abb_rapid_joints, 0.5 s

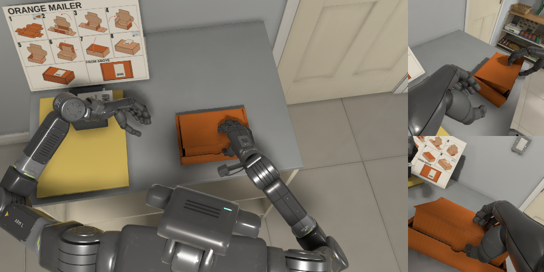R joints 16 27 -34 128 14 -64 39, 430 -53 911, 26 35 -90, 91 22 35, 48, tips 15 18 124, 21 80 125, 5 81 125, -12 81 122, -28 83 109. L joints 31 55 -25 105 99 -66 17, 424 193 973, -33 -63 -71, -91 42 6, 31, tips 15 -23 124, 21 -69 125, 4 -70 125, -13 -70 121, -28 -72 110. Torso joints 313. Base. Camera -80 -13 2048, 42 2 -91, 10 -100 2
T_ROB_R: MoveAbsJ [16.1,27.0,-34.1,127.5,14.4,-63.5,39.1], vmax, fine, tool0;
T_ROB_R: g_MoveTo 47.6;
T_ROB_R: Set_thumb [14.7,18.0,123.8];
T_ROB_R: Set_index [21.2,80.1,125.2];
T_ROB_R: Set_middle [4.5,81.0,125.3];
T_ROB_R: Set_ring [-12.5,81.0,121.5];
T_ROB_R: Set_little [-27.5,82.6,109.2];
T_ROB_L: MoveAbsJ [30.9,55.1,-24.6,105.1,98.6,-66.0,17.0], vmax, fine, tool0;
T_ROB_L: g_MoveTo 31.3;
T_ROB_L: Set_thumb [15.2,-23.2,124.2];
T_ROB_L: Set_index [20.8,-69.5,124.9];
T_ROB_L: Set_middle [4.1,-69.6,125.2];
T_ROB_L: Set_ring [-12.5,-70.2,121.3];
T_ROB_L: Set_little [-27.8,-72.4,109.6];
Set_torso [313.1];
Set_base [0.0,0.0,0.0];

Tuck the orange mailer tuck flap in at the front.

T_ROB_R: MoveAbsJ [22.0,23.6,-39.6,125.6,13.2,-82.0,39.6], vmax, fine, tool0;
T_ROB_R: g_MoveTo 50.9;
T_ROB_R: Set_thumb [14.7,14.0,123.8];
T_ROB_R: Set_index [21.2,80.7,125.9];
T_ROB_R: Set_middle [3.8,78.4,124.9];
T_ROB_R: Set_ring [-12.5,79.8,121.4];
T_ROB_R: Set_little [-27.6,83.3,109.2];
T_ROB_L: g_MoveTo 31.7;
T_ROB_L: Set_index [20.7,-68.9,124.9];
T_ROB_L: Set_middle [4.1,-69.1,125.2];
T_ROB_L: Set_ring [-12.5,-69.7,121.0];
T_ROB_L: Set_little [-27.9,-72.5,109.6];
Set_base [-0.1,0.1,0.0];
